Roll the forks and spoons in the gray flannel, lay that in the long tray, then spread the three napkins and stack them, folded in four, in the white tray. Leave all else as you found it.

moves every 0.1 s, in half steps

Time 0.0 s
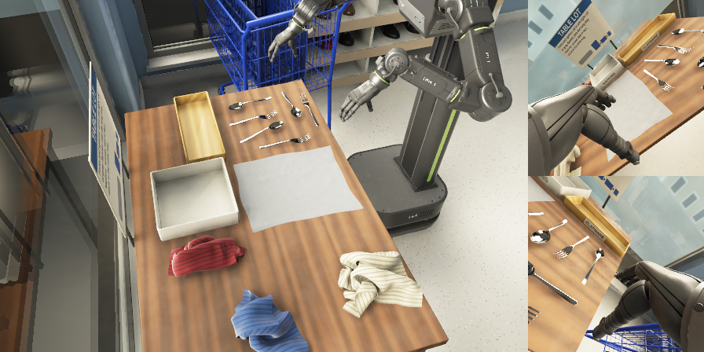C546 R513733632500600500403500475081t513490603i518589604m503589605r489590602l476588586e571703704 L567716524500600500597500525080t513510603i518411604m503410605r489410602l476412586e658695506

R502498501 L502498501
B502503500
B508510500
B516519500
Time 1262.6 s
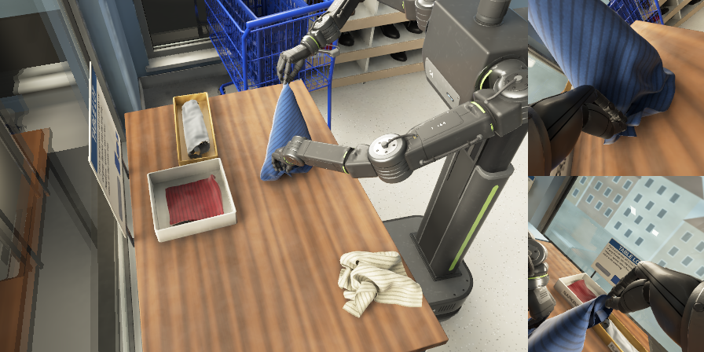C546 R512693536463586465426450455000t513530606i516542605m502540606r489539602l477540591e586655624 L512757503499600502541503409000t514469605i521462604m505461606r489462603l476460592e573683439

hold
L506494493
R502498501 L508490488502498501500
L513480476504498501500
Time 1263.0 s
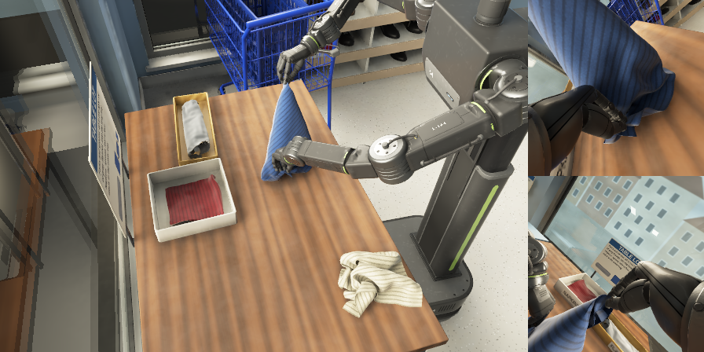C546 R512693536463586465426450455000t513530606i516542605m502540606r489539602l477540591e586655624 L512756502499600503541503409000t514469605i521462604m505461606r489462603l476460592e574683438

R501498502 L515472469507498504500
R503500503 L520464458509496505500
R503500503 L522458450511496505500
R503500505 L525454447511496505500
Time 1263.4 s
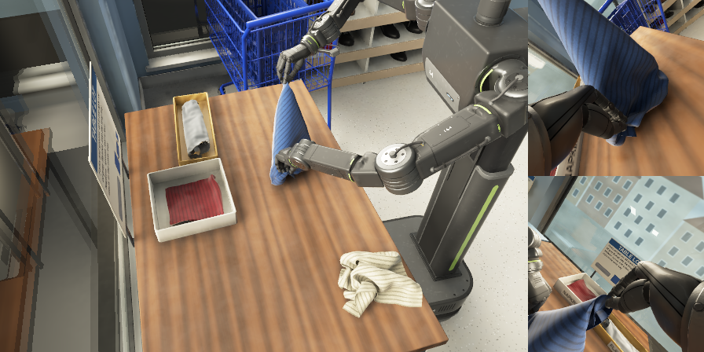C546 R512693537463586465426450455000t513530606i516542605m502540606r489539602l477540591e587655624 L515751496496600508543509410000t513469605i521462604m505461606r489462603l476460592e575680427

R503498505 L525452447511496505500
R503498505 L523452446511496505500
R503498505 L523452446511496505500
R503498505 L523454446512496503500
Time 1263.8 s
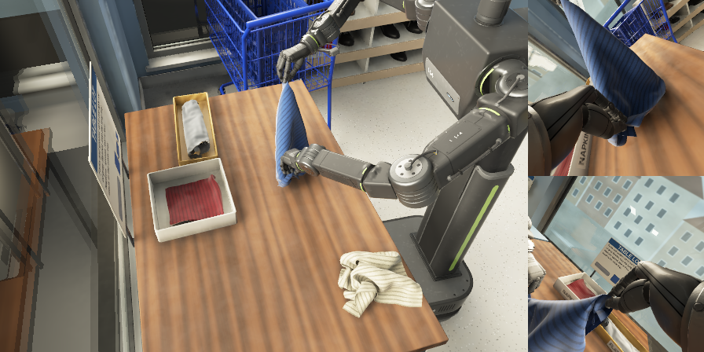C546 R512693538463586465426450455000t513530606i516542605m502540606r489539602l477540591e588655624 L518743487492599513545516412000t513469605i521462604m505461606r489462603l476460592e580676414

R503498505 L523454446512496503500
R503498505 L525454447511496505500
R501500504 L525454447509496505500
R501500504502498501500 L524454449509496505500
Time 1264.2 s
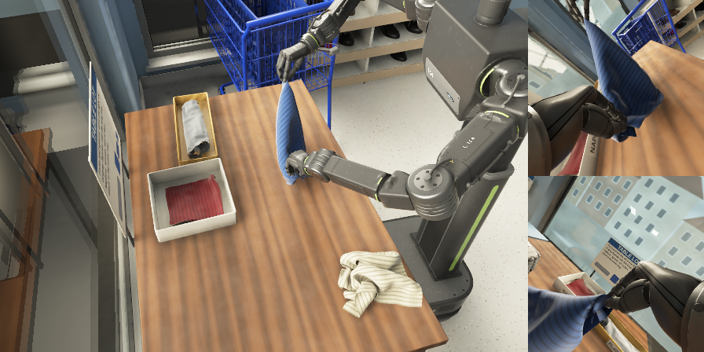C546 R512693539463586465426450455000t513530606i516542605m502540606r489539602l477540591e589655625 L522735478489598519547522414000t513469605i521462604m505461606r489462603l476460592e587673403

R503500505 L522454448509496505500
R502498507500496500500 L523454452511496505500
R502498507499494502500 L522452456511498505500
R502498507500490500500 L523452463509498505500
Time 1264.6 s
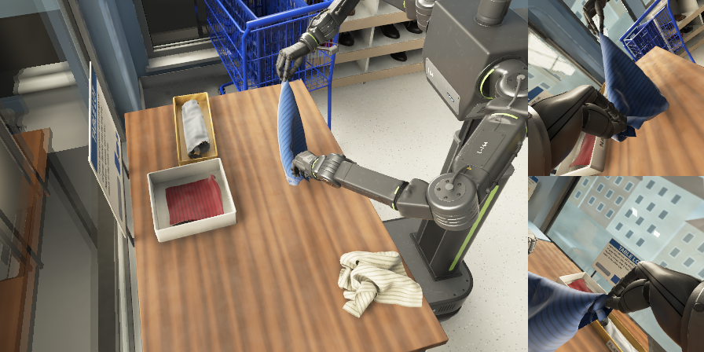C546 R512693540464586464428450453000t513530606i516542605m502540606r489539602l477540591e589654625 L525728471485596524548528417000t513469605i521462604m505461606r489462603l476460592e594671395

R502498507500488500500 L520450464509498505500
R502498507500488500500 L520450466509496505500
R502500507500488500500 L520450464509496505500
R503498505500488500500 L522450466509498505500
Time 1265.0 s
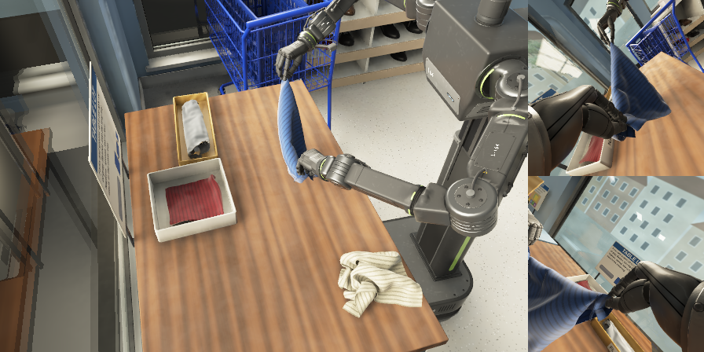C546 R512693541467586462431450448000t513530606i516542605m502540606r489539602l477540591e590653626 L528719465482594529548534419000t513469605i521462604m505461606r489462603l476460592e601668389

R503498505500488500500 L522450466509498505500
R500498506500488500500 L522450466509498505500
R500498506500488500500 L520450464509496505500
R500498506500488500500 L520450466509496506500
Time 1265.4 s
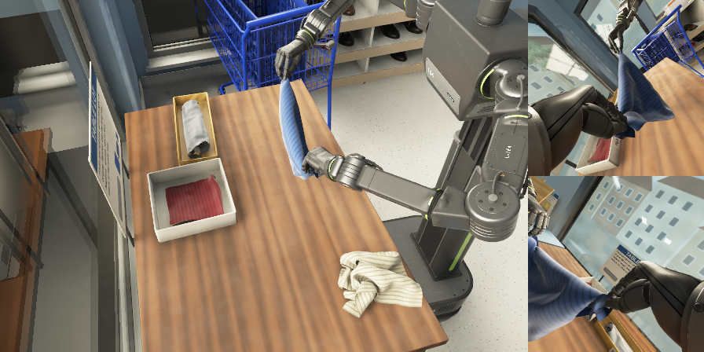C546 R512693542470586460435450443000t513530606i516542605m502540606r489539602l477540591e591652626 L531711459479592533549539422000t513469605i521462604m505461606r489462603l476460592e608666385

R502498507500488500500 L520450466509496505500
R502498507500488500500 L522450466509498506500
R502498509500488500500 L522450465509498505500
R500498508500488500500 L522452465509498505500
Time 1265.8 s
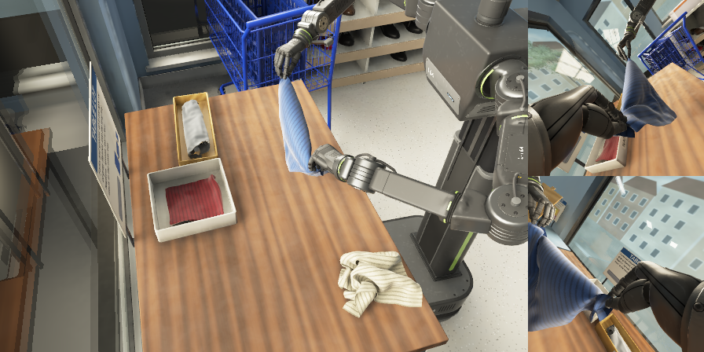C546 R512693543473586458439450438000t513530606i516542605m502540606r489539602l477540591e591652626 L534703454475590537549544425000t513469605i521462604m505461606r489462603l476460592e616664381

R502498507499488502500 L520452466509496505500
R500498506499488502500 L519454470509496505500
R503498505499490502500 L516460473507498504500
R501498504500492500500 L514468479505498504500
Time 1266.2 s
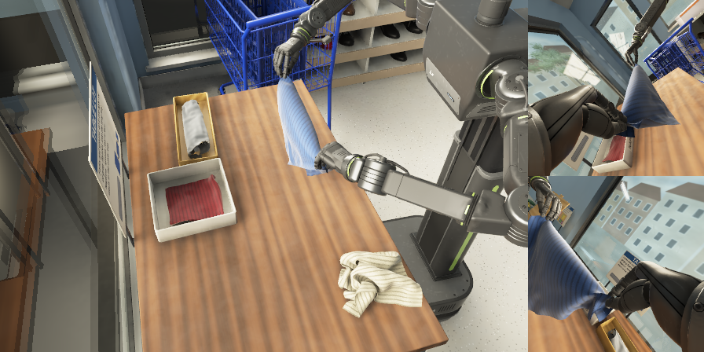C546 R512693544475586456443450435000t513530606i516542605m502540606r489539602l477540591e591652626 L536695449473587541549549428000t513469605i521462604m505461606r489462603l476460592e622662378

L509478484
L506488491
hold
hold
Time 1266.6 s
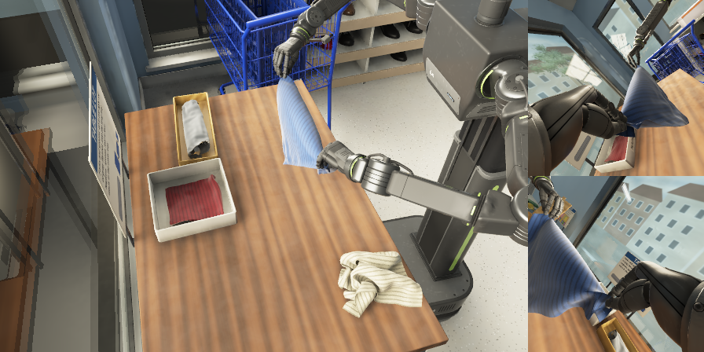C546 R511693544476586455444450434000t513530606i516542605m502540606r489539602l477540591e590652626 L537693447472587541549550429000t513469605i521462604m505461606r489462603l476460592e624661378

hold
hold
hold
R503498503
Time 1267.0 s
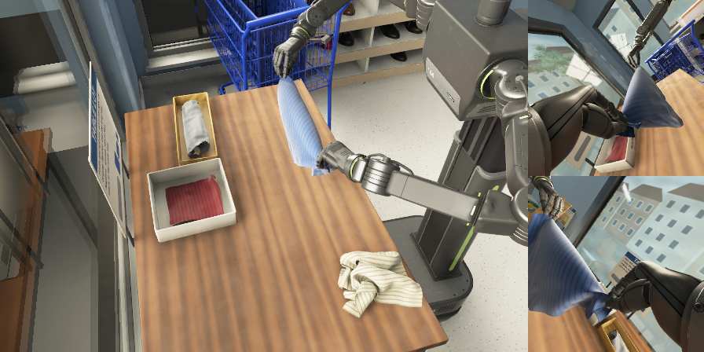C546 R511693544476586455444450434000t513530606i516542605m502540606r489539602l477540591e590652626 L537693447472587541549550429000t513469605i521462604m505461606r489462603l476460592e624661378

hold
hold
hold
hold
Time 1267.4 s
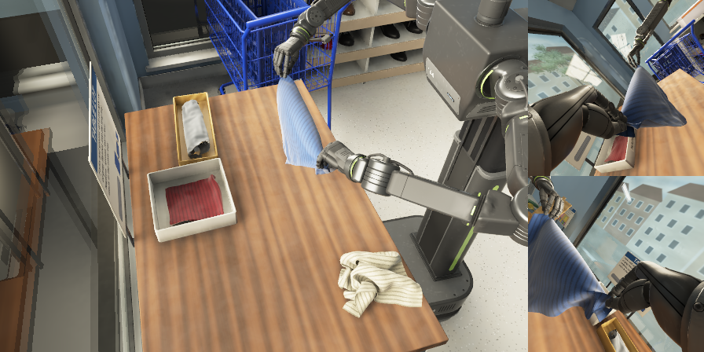C546 R512693545476586455444450434000t513530606i516542605m502540606r489539602l477540591e591652626 L537693447472587541549550429000t513469605i521462604m505461606r489462603l476460592e624661378

hold
hold
hold
hold
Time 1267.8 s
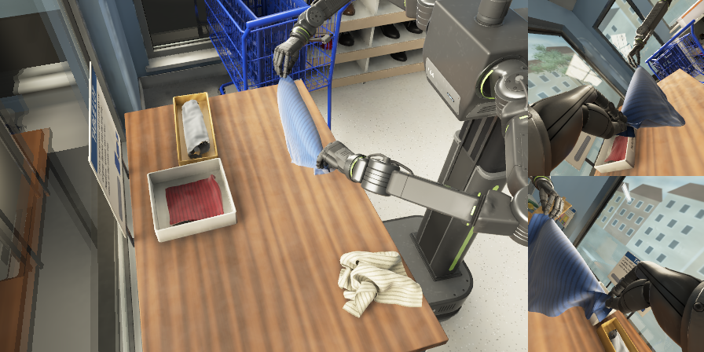C546 R512693545476586455444450434000t513530606i516542605m502540606r489539602l477540591e591652626 L537693447472587541549550429000t513469605i521462604m505461606r489462603l476460592e624661378

hold
hold
hold
hold
